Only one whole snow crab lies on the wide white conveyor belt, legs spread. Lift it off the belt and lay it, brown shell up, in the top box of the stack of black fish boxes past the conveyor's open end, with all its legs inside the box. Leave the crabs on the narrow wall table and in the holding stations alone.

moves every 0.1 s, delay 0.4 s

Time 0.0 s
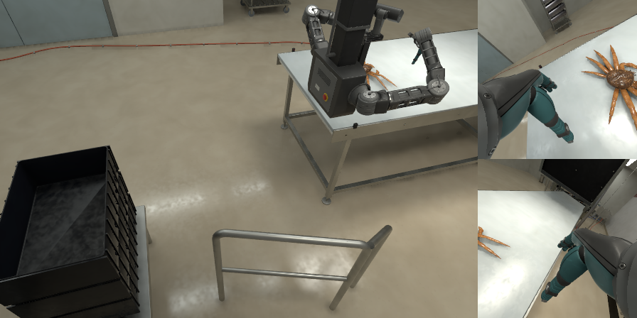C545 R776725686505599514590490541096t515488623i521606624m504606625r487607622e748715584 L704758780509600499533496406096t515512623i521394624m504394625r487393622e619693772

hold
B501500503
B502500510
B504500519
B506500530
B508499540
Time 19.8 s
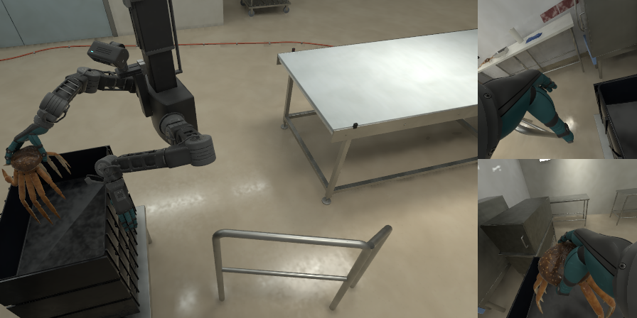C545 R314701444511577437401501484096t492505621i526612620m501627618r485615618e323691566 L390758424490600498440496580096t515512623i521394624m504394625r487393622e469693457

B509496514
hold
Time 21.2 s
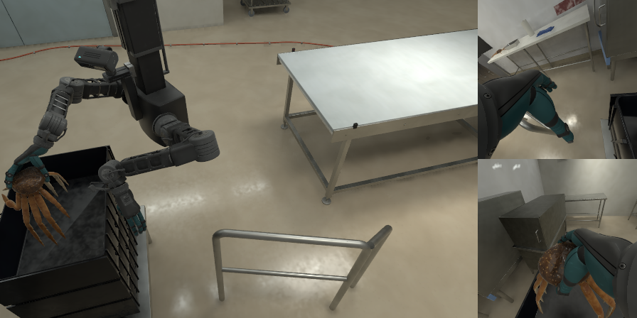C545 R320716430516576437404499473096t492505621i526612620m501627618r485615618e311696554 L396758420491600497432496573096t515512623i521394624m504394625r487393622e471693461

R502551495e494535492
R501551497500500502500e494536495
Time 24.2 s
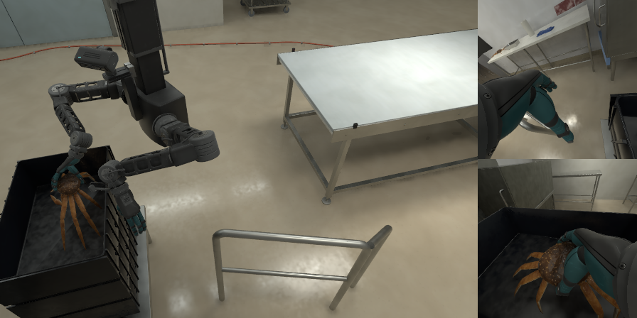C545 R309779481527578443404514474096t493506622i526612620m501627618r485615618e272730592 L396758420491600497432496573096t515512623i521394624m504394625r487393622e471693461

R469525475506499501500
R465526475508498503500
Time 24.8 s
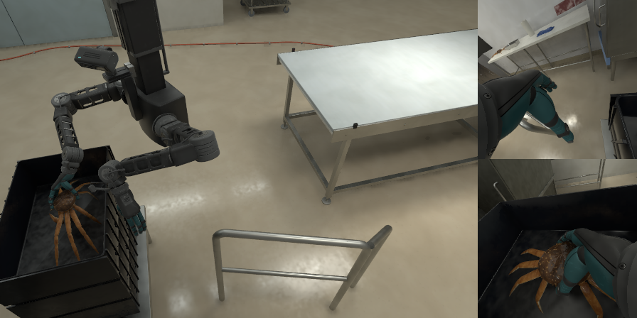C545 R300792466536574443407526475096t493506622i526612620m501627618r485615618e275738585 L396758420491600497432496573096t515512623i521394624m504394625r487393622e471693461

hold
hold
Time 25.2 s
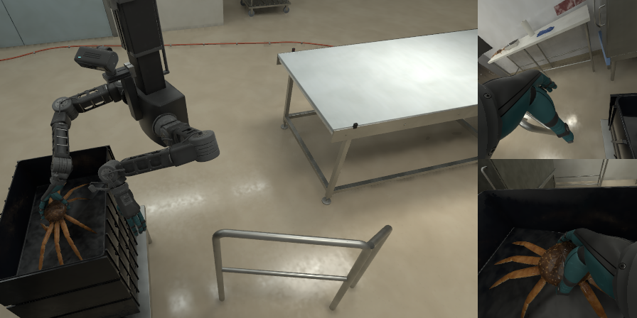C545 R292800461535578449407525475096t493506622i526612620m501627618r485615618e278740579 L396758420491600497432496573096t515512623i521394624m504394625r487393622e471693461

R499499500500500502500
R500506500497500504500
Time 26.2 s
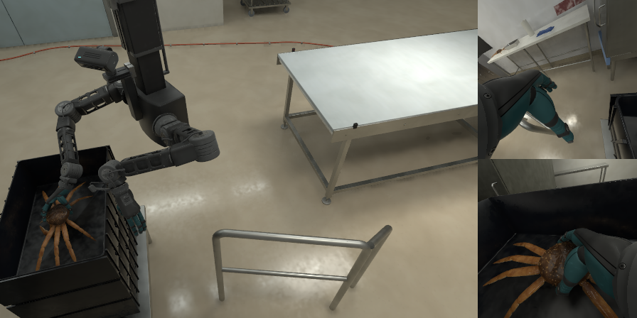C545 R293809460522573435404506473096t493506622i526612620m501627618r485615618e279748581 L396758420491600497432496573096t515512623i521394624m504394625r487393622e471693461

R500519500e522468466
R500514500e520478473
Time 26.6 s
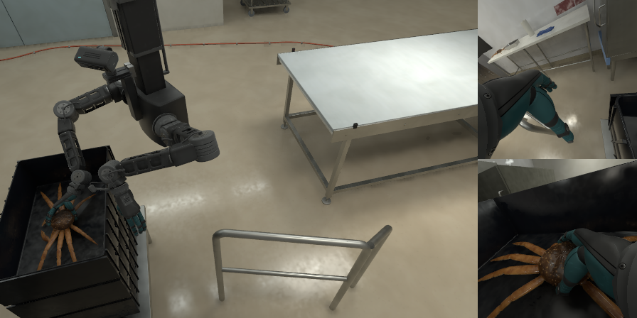C545 R295820460519570431404499473096t492506622i526612620m501627618r485615618e284736569 L396759420491600497432496573096t515512623i521394624m504394625r487393622e471693461

hold
hold
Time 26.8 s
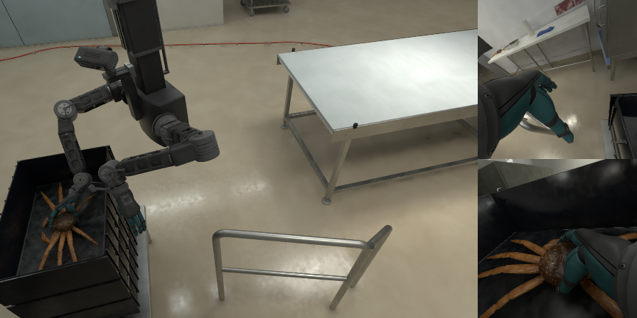C545 R295823460519570431404500473096t492506622i526612620m501627618r485615618e288731563 L396758420491600497432496573096t515512623i521394624m504394625r487393622e471693461

hold
R500501500t501519501i497496502m502491504r501494503
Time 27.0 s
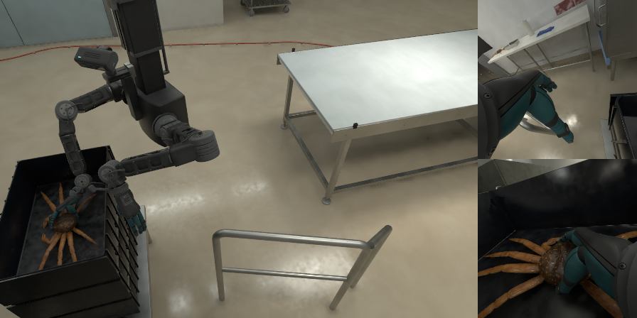C545 R295824460519570431404500473096t493505622i526612620m501627618r485615618e290729561 L396758420491600497432496573096t515512623i521394624m504394625r487393622e471693461

R500501500499500501500t499500500i499500500m500500501r500500501
Rt500498499i500502498m500502498r500502499
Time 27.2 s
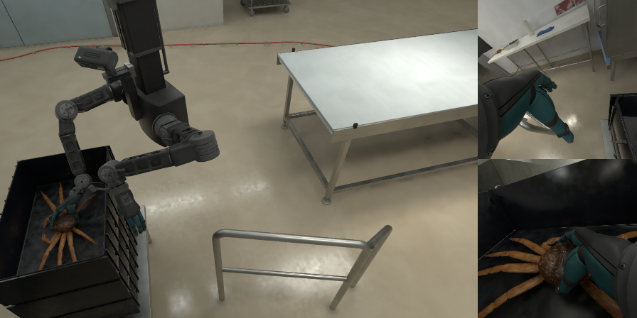C545 R295824460519570431404500473096t493505622i527612620m501627618r485615618e290729561 L396758420491600497432496573096t515512623i521394624m504394625r487393622e471693461

Rt499496498i500504497m500503496r500503497
R502499500t501489497i499512491m501507491r501509492
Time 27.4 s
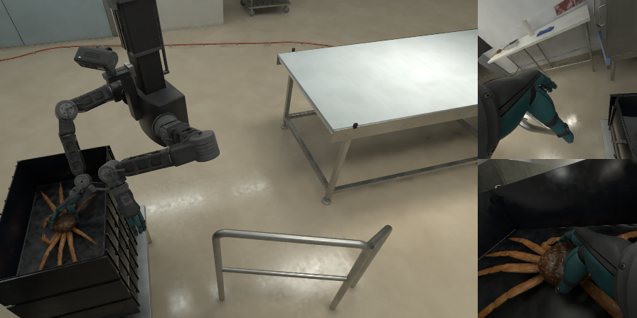C545 R295824460519570431404500473096t493505622i527613620m501627618r485615618e290729561 L396758420491600497432496573096t515512623i521394624m504394625r487393622e471693461

Rt510469488i497515488m503507487r502520482e498502502
Rt516464484i496512491m503503492r502513488
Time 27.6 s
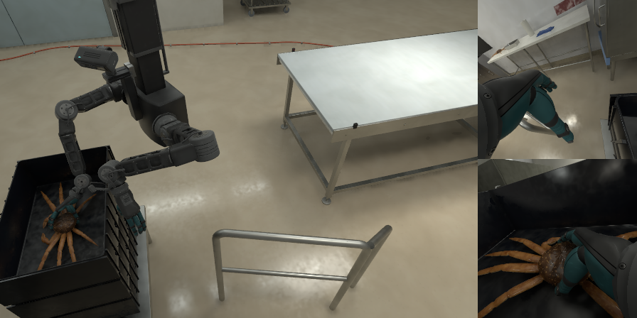C545 R294824460519570431404500473096t494503622i527613619m501629617r485617618e290729561 L396758420491600497432496573096t515512623i521394624m504394625r487393622e471693461

R499499500t514475489i496506496m502498498r502505494
Rt515490494m501496502
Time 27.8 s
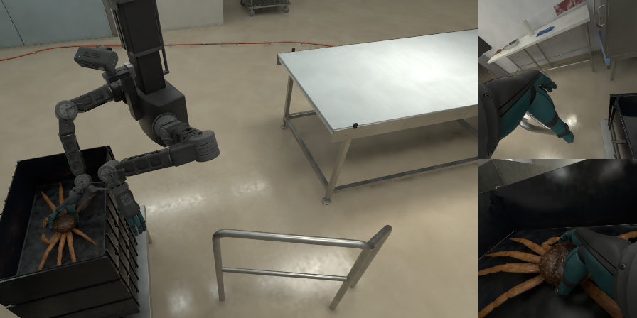C545 R295824460519570431404500473096t494500620i527618616m501632613r485620615e290729561 L396758420491600497432496573096t515512623i521394624m504394625r487393622e471693461

R499498500t507497497
R499494502t501499498i499500500r500499501e495498506
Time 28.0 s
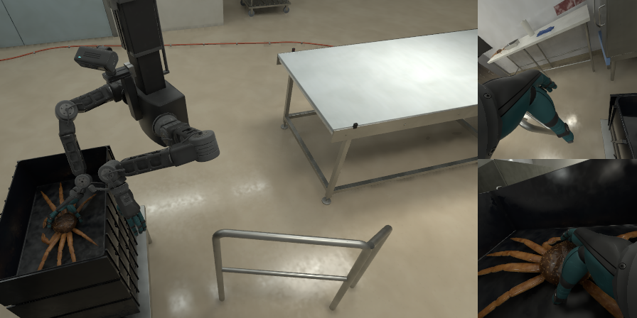C545 R295824460519570431404499473096t502475613i524628608m503635605r486633603e290730561 L396758420491600497432496573096t515512623i521394624m504394625r487393622e471693461

R499487504t500499499m500499501e489498513
R498479507m500499501e484496520
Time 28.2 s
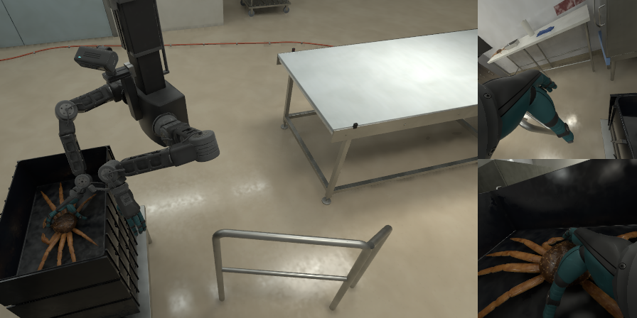C545 R295824460519570431404499473096t511465609i522630607m504633607r487632603e290730562 L396758420491600497432496573096t515512623i521394624m504394625r487393622e471693461

R498472510e480495527
R497464513e478495532
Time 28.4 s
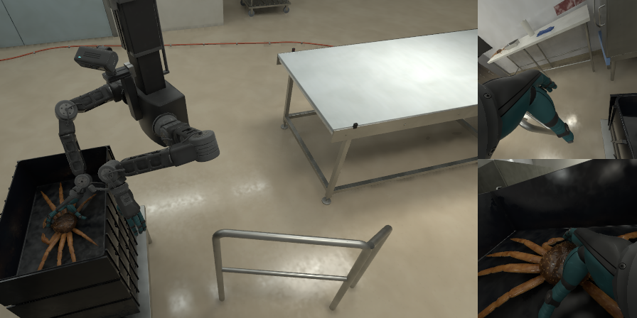C545 R295823460519570431404499473096t514464607i522630607m504632607r487632604e289730562 L396758420491600497432496573096t515512623i521394624m504394625r487393622e471693461

R496457515e479490534
R495452516
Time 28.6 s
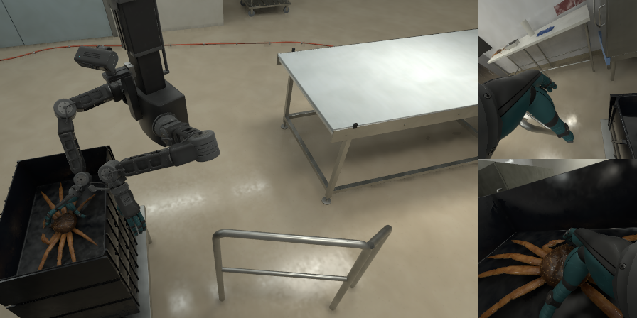C545 R294819461519570431404499473096t514464607i521630607m504631608r487631604e286729566 L396758420491600497432496573096t515512623i521394624m504394625r487393622e471693461

R496450517
R496450517
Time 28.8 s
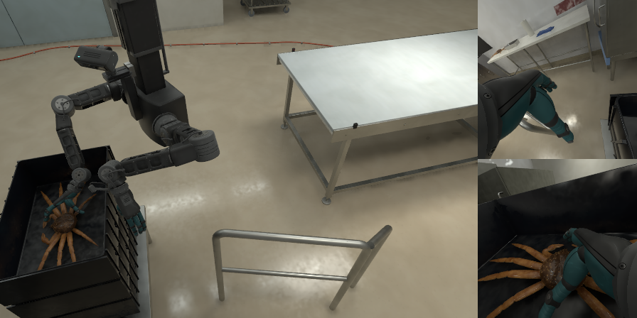C545 R294812464519570431404499473096t515464607i521630607m504631608r487631604e282728572 L396759420491600497432496573096t515512623i521394624m504394625r487393622e471693461

R496451518e496463527
R496452517
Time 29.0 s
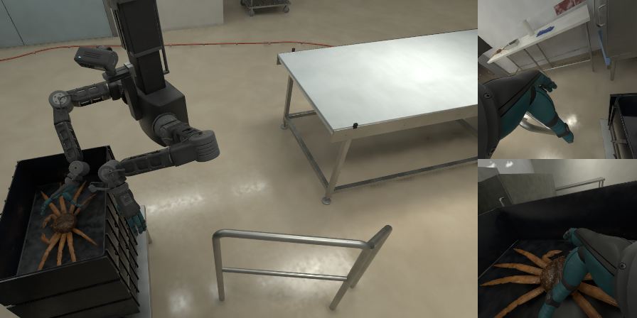C545 R293802467518570431404499473096t515464607i521630607m504631608r487631604e278724579 L396758420491600497432496573096t515512623i521394624m504394625r487393622e471693461

R496455516501500499500
R496459515
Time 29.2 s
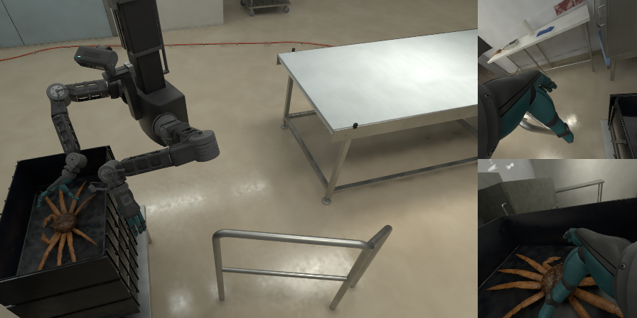C545 R292791471518569430404499473096t515464607i521630607m504631608r487631604e276717584 L396758420491600497432496573096t515512623i521394624m504394625r487393622e471693461

R497463513
R497469511e503479519
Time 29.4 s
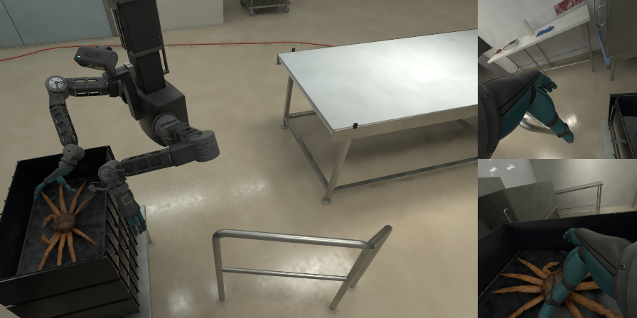C545 R291782475518569430404499473096t515464607i521630607m504631608r487631604e276709590 L396758420491600497432496573096t515512623i521394624m504394625r487393622e471693461

R498474509e504482515
R499485505
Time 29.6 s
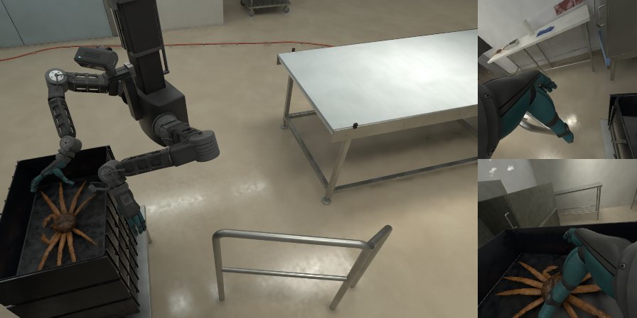C545 R290773478519570431404500473096t515464607i521630607m504631608r487631604e276704595 L396758420491600497432496573096t515512623i521394624m504394625r487393622e471693461

R500495502
hold
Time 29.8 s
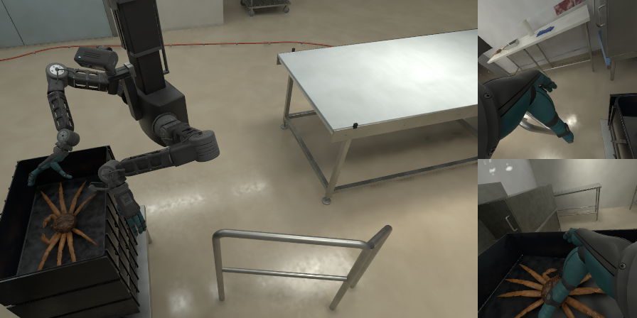C545 R290766480519570431404500473096t515464607i521630607m504631608r487631604e276699599 L396758420491600497432496573096t515512623i521394624m504394625r487393622e471693461

hold
hold
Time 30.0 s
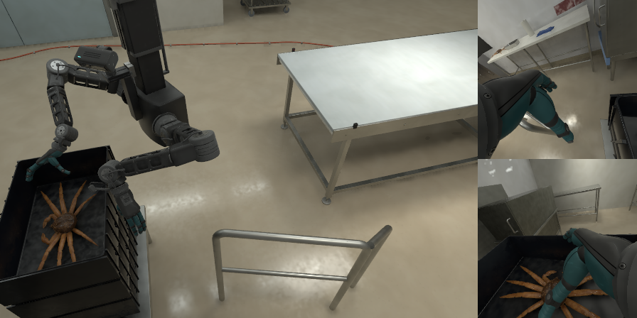C545 R289762482519570431404500473096t515464607i521630607m504631608r487631604e277697602 L396758420491600497432496573096t515512623i521394624m504394625r487393622e471693461

hold
hold
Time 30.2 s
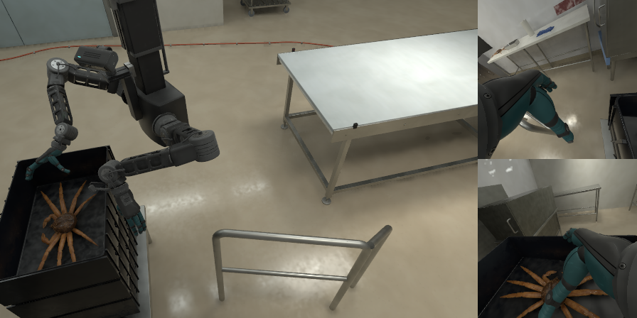C545 R289762482519570431404500473096t515464607i521630607m504631608r487631604e277697602 L396758420491600497432496573096t515512623i521394624m504394625r487393622e471693461

hold
hold
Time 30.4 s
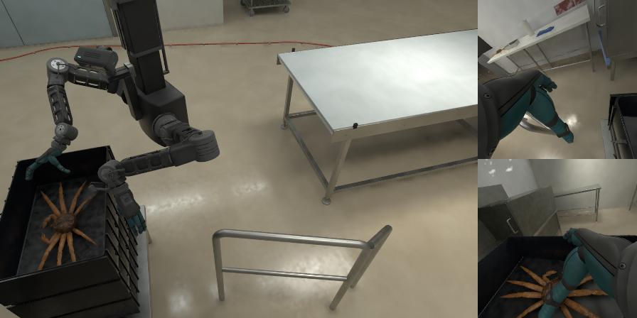C545 R289762482519570431404500473096t515464607i521630607m504631608r487631604e277697602 L396758420491600497432496573096t515512623i521394624m504394625r487393622e471693461

hold
hold
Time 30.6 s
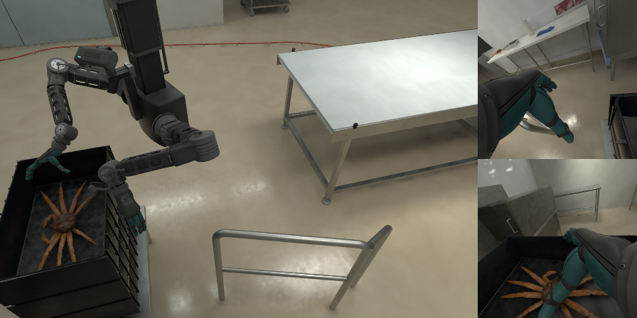C545 R289762482519570431404500473096t515464607i521630607m504631608r487631604e277697602 L396758420491600497432496573096t515512623i521394624m504394625r487393622e471693461

hold
hold
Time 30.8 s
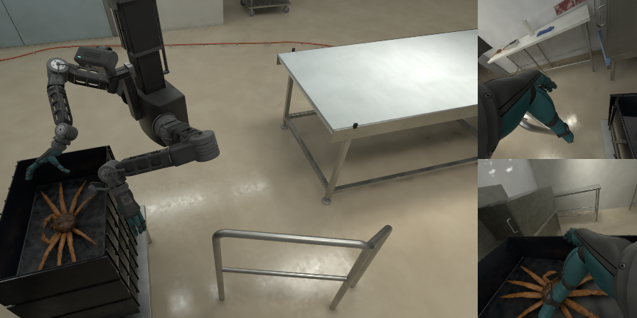C545 R289762482519570431404500473096t515464607i521630607m504631608r487631604e277697602 L396758420491600497432496573096t515512623i521394624m504394625r487393622e471693461

hold
hold
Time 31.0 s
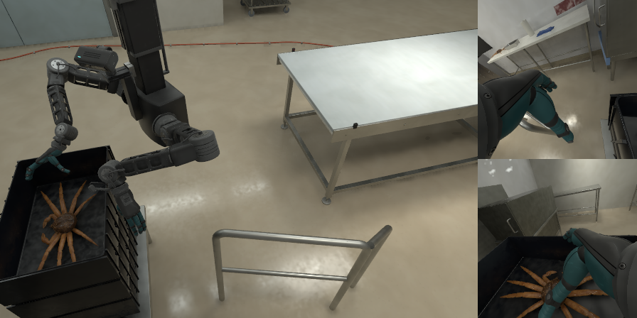C545 R289762482519570431404500473096t515464607i521630607m504631608r487631604e277697602 L396758420491600497432496573096t515512623i521394624m504394625r487393622e471693461

hold
hold
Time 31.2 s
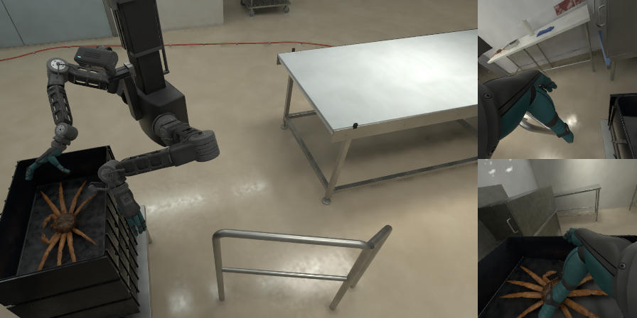C545 R289762482519570431404500473096t515464607i521630607m504631608r487631604e277697602 L396758420491600497432496573096t515512623i521394624m504394625r487393622e471693461

hold
hold
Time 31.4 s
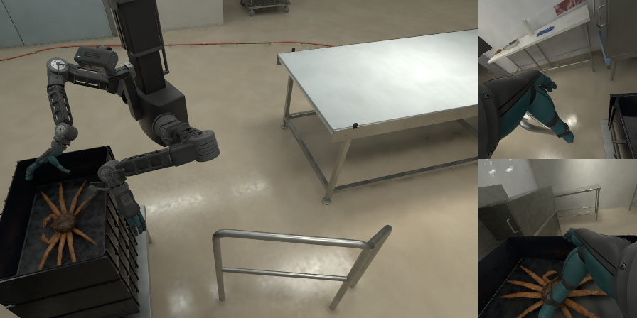C545 R289762482519570431404500473096t515464607i521630607m504631608r487631604e277697602 L396758420491600497432496573096t515512623i521394624m504394625r487393622e471693461

done
